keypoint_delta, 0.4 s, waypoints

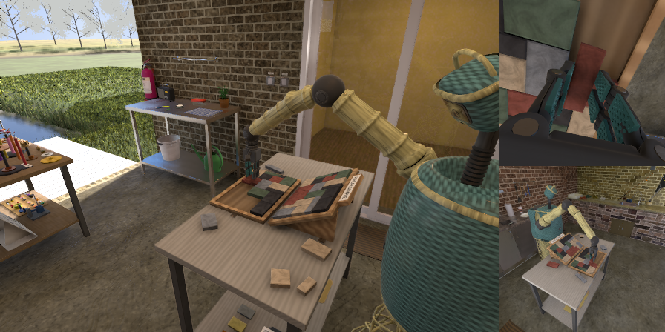R 5 668 1300, 0 100 0, -84 0 55, 31. Base. Camera 756, -1 43 90, 100 1 0

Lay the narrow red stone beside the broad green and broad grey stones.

R481510456490501505507501492 B500500500
